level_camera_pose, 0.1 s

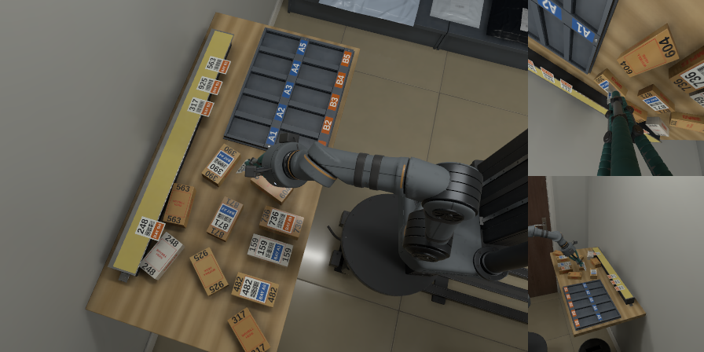R -29 970 380, -49 82 31, 69 58 -45, 5. Camera 1028, 0 94 34, 100 0 0
R493743345451582531569558455005

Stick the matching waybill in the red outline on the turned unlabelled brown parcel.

R504745341459586531569552449000
